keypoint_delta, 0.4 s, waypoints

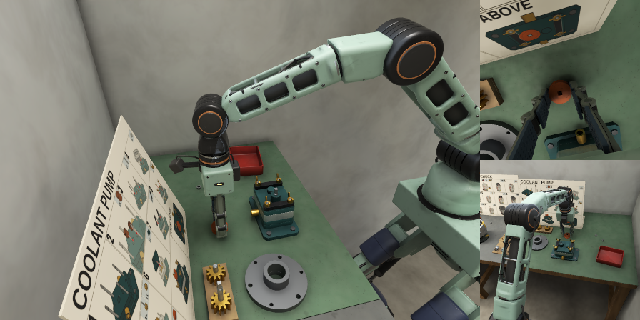R -59 496 494, 0 100 0, -22 0 97, 37. Base. Camera 522, -1 54 84, 100 2 0

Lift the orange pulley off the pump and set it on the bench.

R499503501505500486497500513 B500500500
